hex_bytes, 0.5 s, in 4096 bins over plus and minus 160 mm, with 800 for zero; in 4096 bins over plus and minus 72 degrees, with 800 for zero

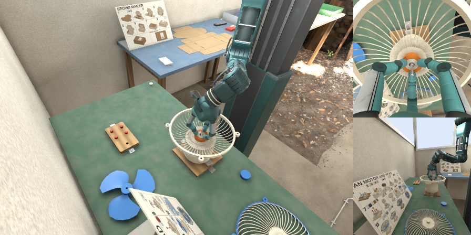R 124 550 497, 0 100 -1, 100 0 -2, 27, tips 0 -21 152, 19 11 152, -19 11 152. Base. Camera 1479, 3 69 72, 100 -5 0

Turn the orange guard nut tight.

7E27FD7558057FB62BCCB8007F17FE8008008007EB803802800800800
